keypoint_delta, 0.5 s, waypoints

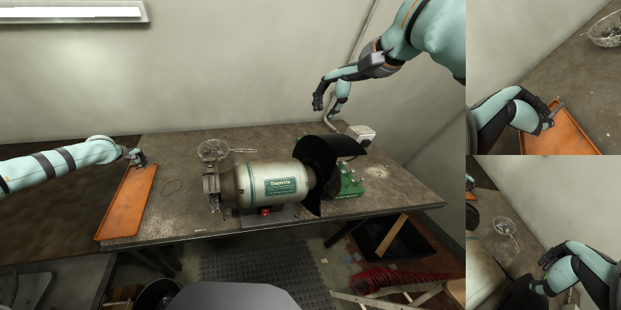R 218 176 345, -1 100 0, -27 0 96, 28, tips 12 19 104, 18 60 105, 3 60 106. L -386 492 461, 15 99 -1, 12 -3 -99, 3, tips 13 -31 104, 18 -47 105, 4 -47 105. Base. Head 2 40. Camera 549, 0 68 73, 100 0 0

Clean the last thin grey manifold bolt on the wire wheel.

R500500500t500499500i500500500m500500500 L500500500500500504501500495t501487495i499509497m500504498 B500500500
